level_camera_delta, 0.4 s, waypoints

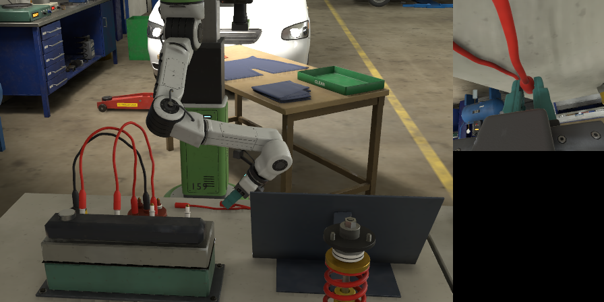R -2 769 1546, -64 74 20, -32 -3 -95, 17. Base. Camera 1578, 0 36 93, 100 1 0

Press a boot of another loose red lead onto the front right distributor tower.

R366475546485510485483 B500500500
